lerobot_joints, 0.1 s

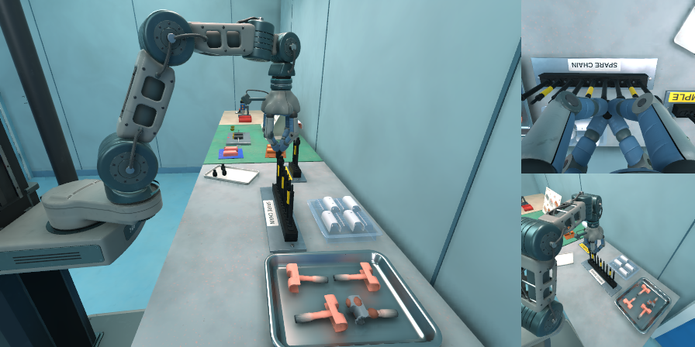R joints 18 -41 18 80 -2 82 -18, 588 108 218, -1 0 -100, 74 68 0, 6, tips 0 -13 156, 11 0 157, 0 12 157, -13 0 157. Torso joints 535. Base. Camera 446 -592 435, 11 91 -40, 99 -12 0
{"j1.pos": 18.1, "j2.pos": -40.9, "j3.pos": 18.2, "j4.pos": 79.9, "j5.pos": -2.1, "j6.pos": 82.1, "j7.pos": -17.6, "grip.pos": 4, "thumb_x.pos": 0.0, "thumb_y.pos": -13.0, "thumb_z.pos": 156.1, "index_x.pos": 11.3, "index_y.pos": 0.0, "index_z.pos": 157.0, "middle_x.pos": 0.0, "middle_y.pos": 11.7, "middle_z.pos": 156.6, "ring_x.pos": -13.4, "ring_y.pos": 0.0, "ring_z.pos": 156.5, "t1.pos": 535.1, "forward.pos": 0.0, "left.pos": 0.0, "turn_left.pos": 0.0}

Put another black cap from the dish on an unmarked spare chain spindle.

{"j1.pos": 18.6, "j2.pos": -40.6, "j3.pos": 19.9, "j4.pos": 79.9, "j5.pos": 0.1, "j6.pos": 80.2, "j7.pos": -20.5, "grip.pos": 0, "thumb_x.pos": 0.0, "thumb_y.pos": -3.5, "thumb_z.pos": 151.1, "index_x.pos": -5.5, "index_y.pos": 0.0, "index_z.pos": 146.8, "middle_x.pos": 0.0, "middle_y.pos": -4.9, "middle_z.pos": 146.5, "ring_x.pos": 2.6, "ring_y.pos": 0.0, "ring_z.pos": 147.2, "t1.pos": 535.1, "forward.pos": 0.0, "left.pos": 0.0, "turn_left.pos": 0.0}
